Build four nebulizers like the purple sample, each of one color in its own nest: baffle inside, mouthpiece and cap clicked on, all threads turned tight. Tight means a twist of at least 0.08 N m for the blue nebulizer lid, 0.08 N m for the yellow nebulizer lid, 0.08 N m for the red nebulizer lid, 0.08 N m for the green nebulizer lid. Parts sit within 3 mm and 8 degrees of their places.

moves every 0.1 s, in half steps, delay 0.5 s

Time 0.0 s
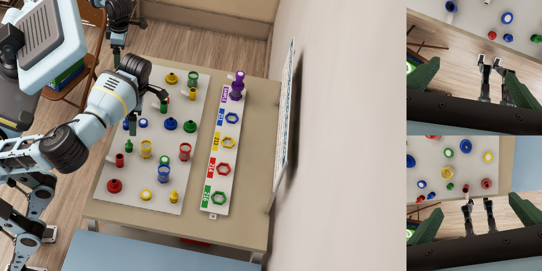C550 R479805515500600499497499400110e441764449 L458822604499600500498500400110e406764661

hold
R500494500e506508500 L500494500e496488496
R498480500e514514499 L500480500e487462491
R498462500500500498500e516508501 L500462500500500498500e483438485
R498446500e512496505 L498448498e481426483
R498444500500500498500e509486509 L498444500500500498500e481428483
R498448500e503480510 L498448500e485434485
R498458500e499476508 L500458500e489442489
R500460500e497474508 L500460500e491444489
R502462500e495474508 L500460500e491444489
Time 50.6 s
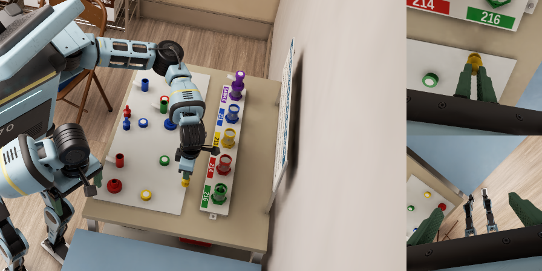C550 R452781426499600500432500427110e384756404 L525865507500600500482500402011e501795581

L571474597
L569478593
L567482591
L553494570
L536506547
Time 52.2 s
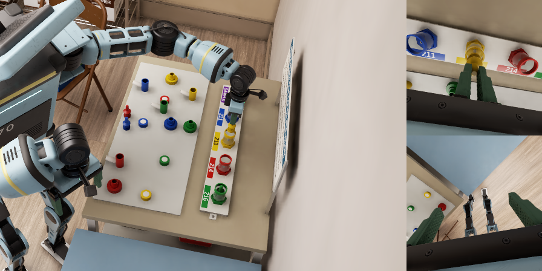C550 R452781426499600500432500427110e384756404 L566852563500600501482501402011e497788596

L500542500
L500524500
L500508500
hold
hold
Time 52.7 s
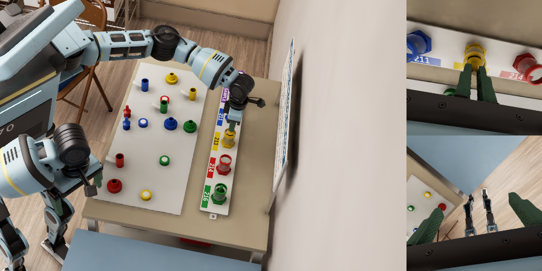C550 R453781426499600500432500427110e384756404 L566863563499600501482501402011e498792594

L500504502500500500517
hold
hold
hold
hold
hold
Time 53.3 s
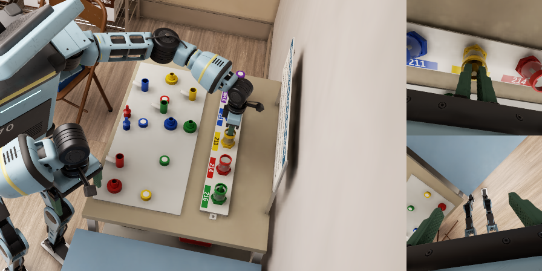C550 R452781426499600500432500427110e384756404 L566867563499600501482501402011e498794593

L492490503500498500500e497486512
L477478508500494502506
L445476516498488502500
L412486525498484502500
L388492530498480504500
L376498533498478504500
L374502534498476504500
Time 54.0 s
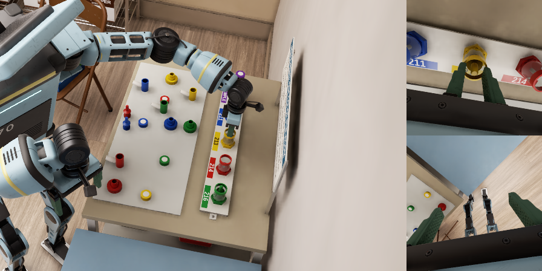C550 R452781426499600500432500427110e384756404 L565866563499600501482501402028e497793594

L374504534496476506500
L374504534496476506500e430462561
L372504534498476506500
L374504532498476506500
L374506534498476506500
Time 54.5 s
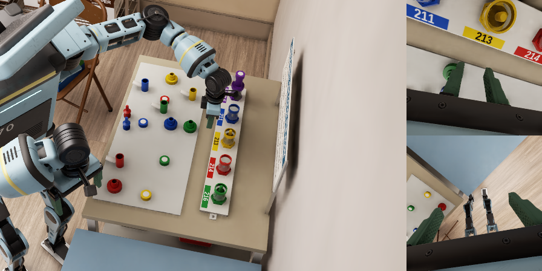C550 R452781426499600500432500427110e384756404 L542862569497600500498500400034e485784615

L376506533498478506500e422460536
L374506534498478506500e420460530
L376504533498476506500e421458522
L382504531500478506500e425458518
L404504525500482506500e439468511
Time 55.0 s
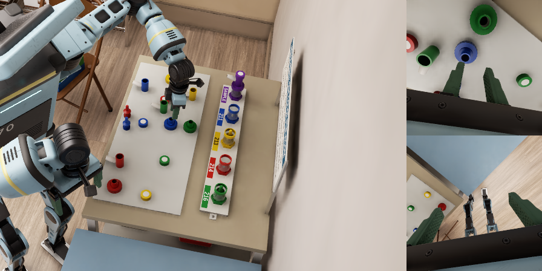C550 R452781426499600500432500427110e384756404 L508863578494600497520498402034e466773631

L431502517500488504500e454478505
L465502511500494502500
hold
hold
hold
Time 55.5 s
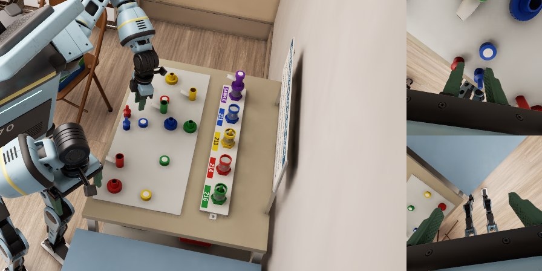C550 R452781426499600500432500427110e384756404 L475864587490599494541499409034e445761638

L500514500502500498500
L500528502504500494500
L502534502505500492500
L502530502506500494500
L502516502504500496500
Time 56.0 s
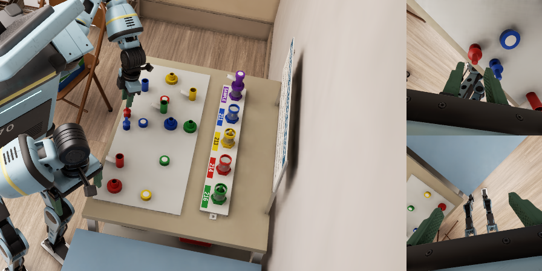C550 R452781426499600500432500427110e384756404 L465865589489599494546499411034e438758639

hold
hold
L500500500500500500475
hold
hold
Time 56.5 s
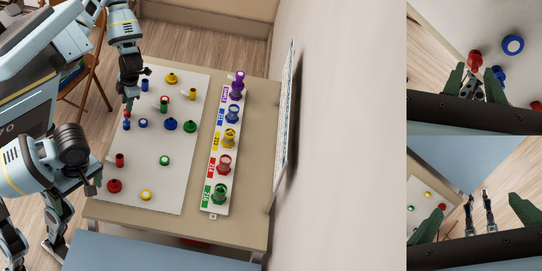C550 R453781426499600500432500427110e384756404 L465871589493600497546500411034e443762639

hold
hold
hold
L509480491498500502500
L525462482
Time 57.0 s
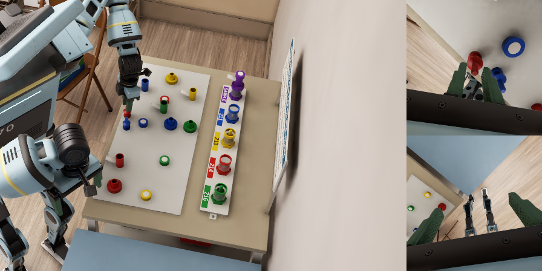C550 R452781426499600500432500427110e384756404 L466871589494600498546500411019e443762639

L546460470e514506497
L569464459502500498500e538524493
L588468445e563536487
L598472439e577542478
L603474436e584544470
L603478436e585544459
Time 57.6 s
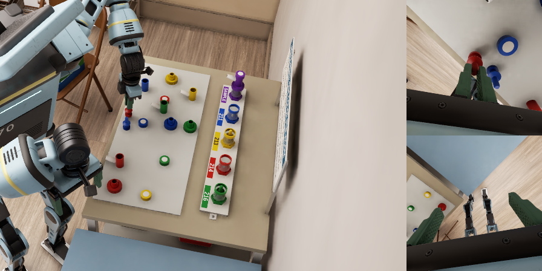C550 R452781426499600500432500427110e384756404 L468867588494600497546500411011e443761639

L603478434e583542454
L602484436
L607480434
L603484434
L603484434
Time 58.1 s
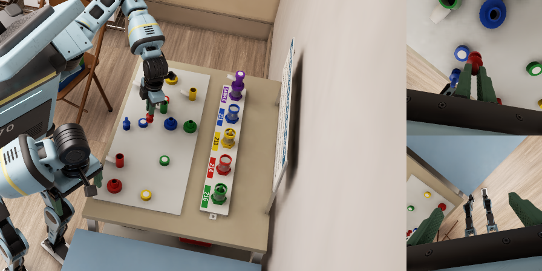C550 R453782426499600500432500427110e385756404 L491859574494600498546501411011e459770634

L605482436
L605484436e564528411
L603486436e559520403
L603488436
L598494439
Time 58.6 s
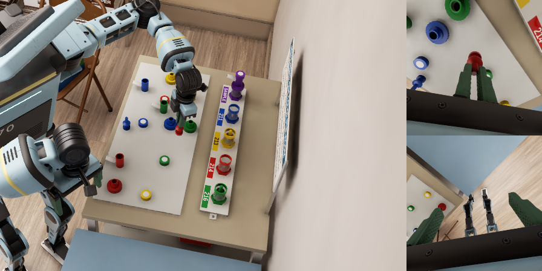C550 R452781426499600500432500427110e385756404 L520854556494600498546501411011e481781619

L581502452
L558508468
L531508486
hold
hold
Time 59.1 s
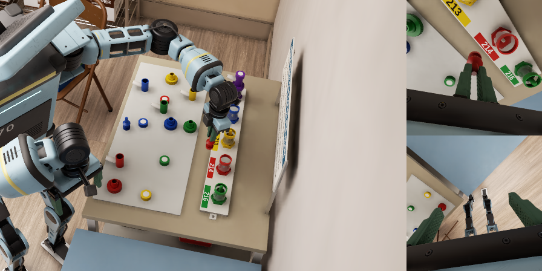C550 R452781426499600500432500427110e384756404 L548851539494600498546501411011e497789595

hold
L500522500
L500542500
L498552500
L500548500
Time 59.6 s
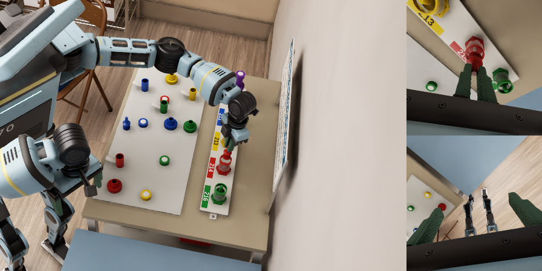C550 R453781426499600500432500427110e384756404 L561852531494600498546501411011e503791579

L500546500
L500540500
L500524502
L500508500
hold
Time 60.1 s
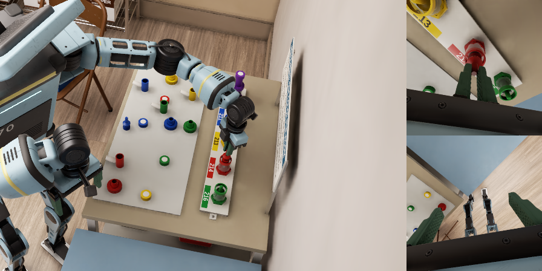C550 R453781426499600500432500427110e384756404 L560859531495600498546501411011e502794578

hold
L500500500502500500517
hold
hold
hold
hold
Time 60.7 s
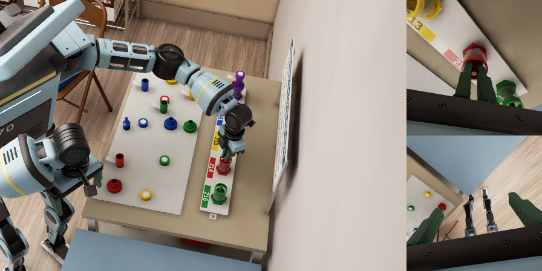C550 R452781426499600500432500427110e384756404 L560867531495600498546500411011e502797577

hold
L496476506500498500500
L489454517500496500540e497472534
L471456544500490500540
L451478574500484500540
L441502593502478498532
L435520601502476498500
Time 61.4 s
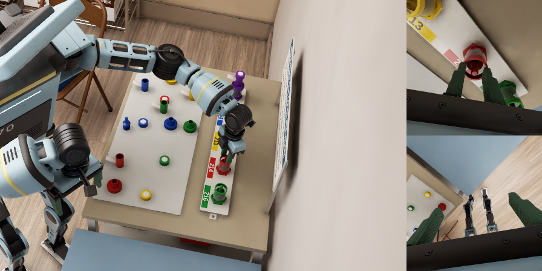C550 R452781426499600500432500427110e384756404 L560867531495600499546501411028e502797576

L432532603502476498500
L434534603502476498500
L435534599502478500500
L437534595502478500500
L450528576500482498500
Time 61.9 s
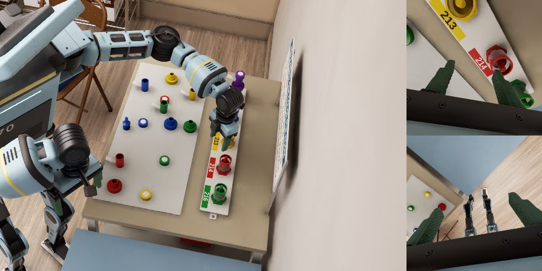C550 R452781426499600500432500427110e384756404 L551859545497600499556501417071e497791596

L464520555500488498500
L480512530500494500500
hold
hold
hold
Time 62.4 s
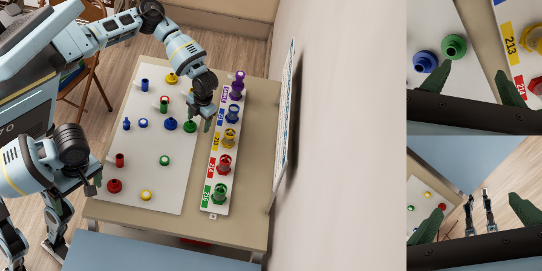C550 R452781426499600500432500427110e384756404 L533868572499600500572501431074e481782619

hold
hold
L500526500
L502554500
L502564502
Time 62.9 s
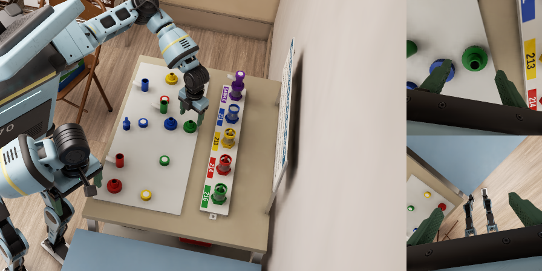C550 R452781426499600500432500427110e384756404 L528871580500600500576500435074e477779623

L500556500
L498534500
hold
hold
L500500500500500500472
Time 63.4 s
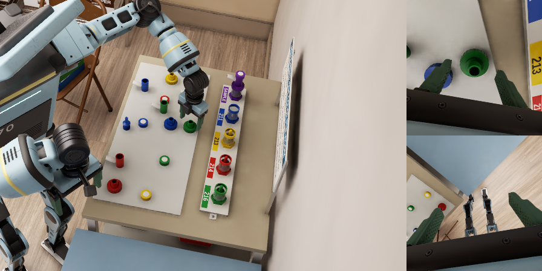C550 R452781426499600500432500427110e384756404 L528876580499600500576500435074e478780622

hold
hold
hold
hold
hold
L500500500500500500494
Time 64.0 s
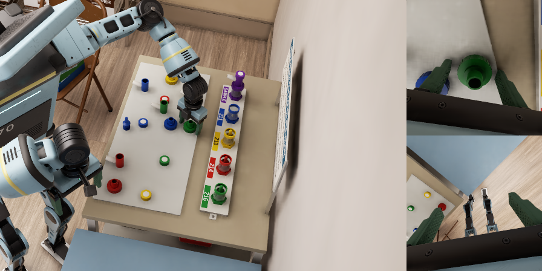C550 R452781426499600500432500427110e384756404 L528884580499600500576501435073e481783620

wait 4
L505484488500496500500
L510468471500490500500
L519458438498478500500
L529456412496470500500
L536456393496464498500
L538458387496460500500e542526445
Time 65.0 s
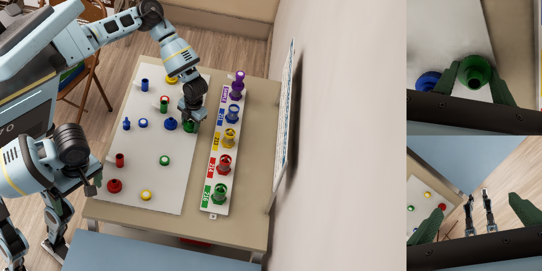C550 R452781426499600500432500427110e384756404 L528884580499600500576501436050e481783619

L537460383496460500500e545524434
L539460385494462498500e545518428
L538464387494460500500
L539462385494460500500
L537466383496460500500
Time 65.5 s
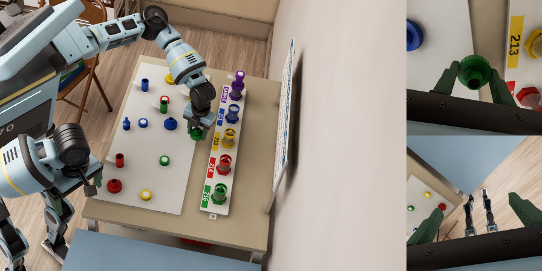C550 R453781426499600500432500427110e384756404 L535873559500600497590499457050e486787614

L537468385496460500500
L537474385494462502500
L536484393494464502500
L528504418494472500500
L518520446496482500500
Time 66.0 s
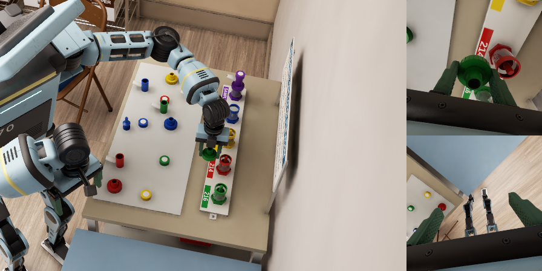C550 R452781426499600500432500427110e385756404 L546863528501600493600498493050e498793593

L508518477
L502506494500498498500
hold
hold
L500512502
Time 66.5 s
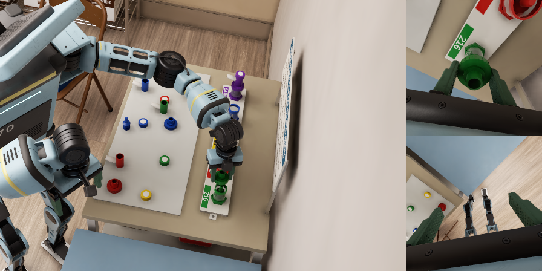C550 R452781425499600500432500427110e385756404 L555860501502599489597501524050e504796566

L500522502
L500524500
L502518500e500500496
L500512500
L500506498
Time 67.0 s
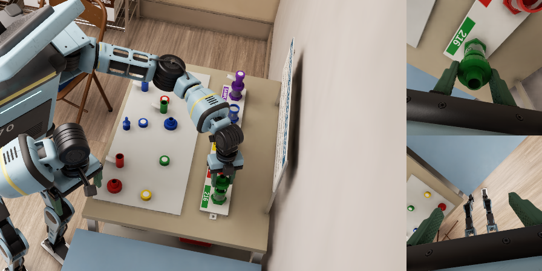C550 R452781426499600500432500427110e385756404 L555861499503599489597500526050e504797563

L500506496
L502504494
L502504496504498502500
L502504498508498501500
L500506500514500503500
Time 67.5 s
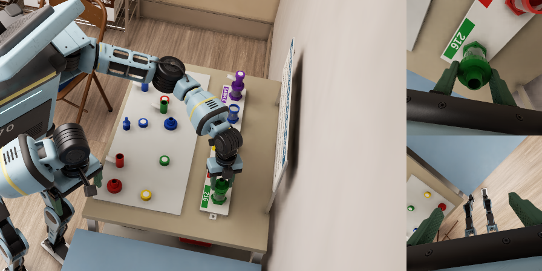C550 R452781426499600500432500427110e384756404 L555866499503599489597500526050e504798562

L498506504518500505500
L498504502512500503500
hold
hold
hold
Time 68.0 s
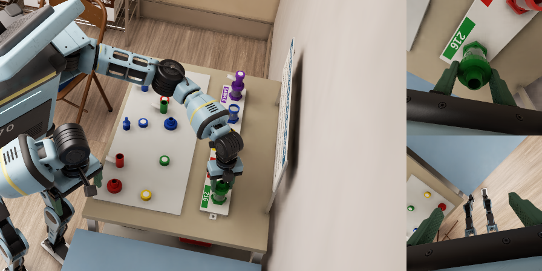C550 R452781426499600500432500427110e384756404 L556868498502600493596500527050e503799559

hold
L500502500502536500500
L500500500500574500500
L500500500500598500500
L500500500500606500500
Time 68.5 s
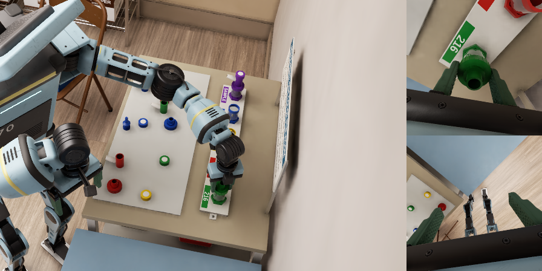C550 R452781426499600500432500427110e384756404 L555868499500600500596500526050e503799553

L500500500500610500500e502492496
L500500500500610500500
L500500500502610500500
L500500500502610500500
L500500500500610500500
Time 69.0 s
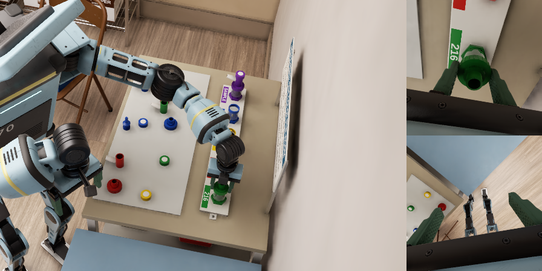C550 R452781426499600500432500427110e385756404 L555868499500600500598500482050e503799553

L500500500500608500500e502494500
L500500500500610500500
L500500500500612500500
L500500500500612500500
L500500500500610500500
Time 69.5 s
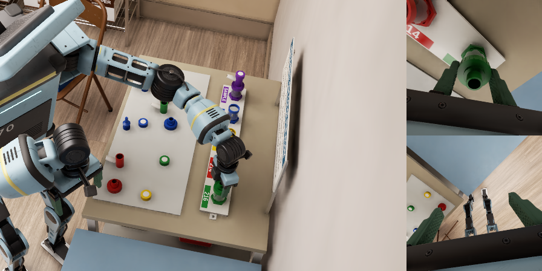C550 R452781426499600500432500427110e384756404 L555868498499600501526501404050e503798552

L500500500500610500500e500494498
L500500500500610500500
L500500500500610500500
L500502500500610500500
L500502500500610500500
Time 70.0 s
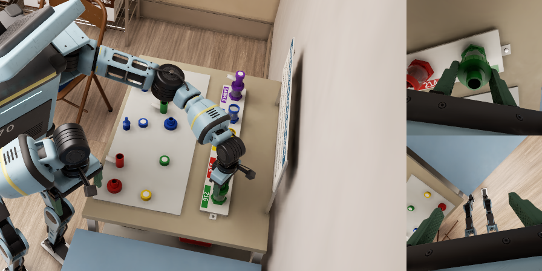C550 R452781426499600500432500427110e385756404 L555868499499600501431500427050e503798552

L500500500500610500500e500494500
L500500500500610500500
L500500500500610500500
L500502500500610502500
L500500500500612502500e502496500
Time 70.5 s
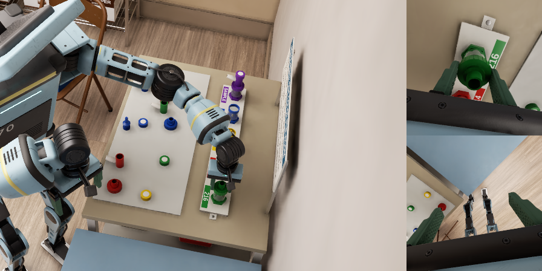C550 R453781426499600500432500427110e385756404 L555869499500600502402499520050e503798552

L500500500500610500500
L500500500500608500500
L500500500500602500500
L500500500500588500500
L500500500500554500500
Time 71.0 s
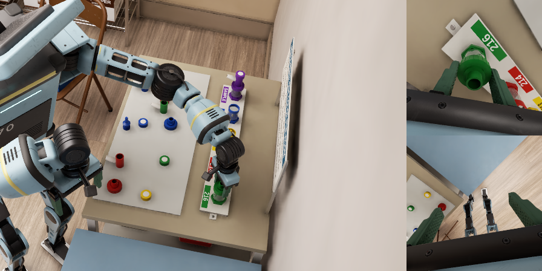C550 R453781426499600500432500427110e384756404 L556869499500600501457499590050e503797552

hold
hold
L500500500500500500500
hold
L500500500500502500511
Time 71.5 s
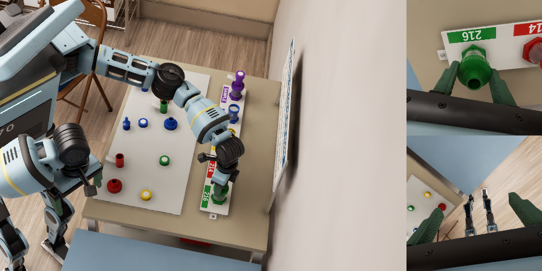C550 R452781426499600500432500427110e384756404 L556869498500600500552499585050e503797553

hold
hold
hold
L500500500500492500500
L500500500500462500500e502494498
L498500500500428502500
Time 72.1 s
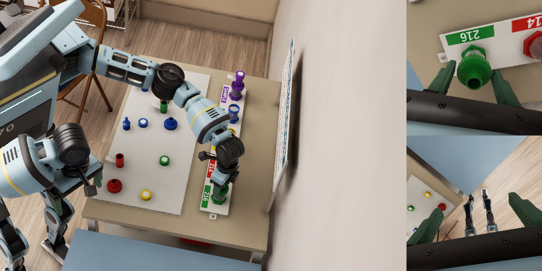C550 R452781426499600500432500427110e384756404 L556869499500600500555500583061e503797553

L500498500500404502500
L500500500500394500500
L500500500500390500500e500498500
L500498500500388500500
L500498500500388500500
L498502500500388500500
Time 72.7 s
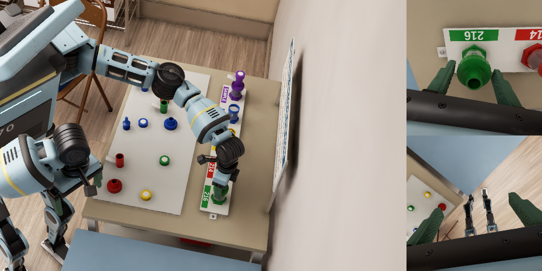C550 R452781426499600500432500427110e384756404 L555869499500600500531500595061e503797552

L500500500500388500500e500498500
L500500502500388500500
L500500500500388500500
L500500500500388502500
L500500500500388500500e500498498
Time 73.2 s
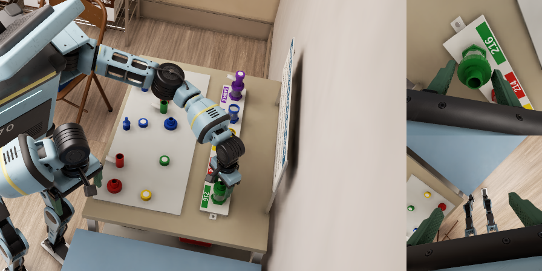C550 R452781426499600500432500427110e384756404 L555869499500600501435499576061e503797552

L500500500500388500500
L500500500500388500500
L500502500500386500500
L500500500500388500500e502498502
L500500500500388500500
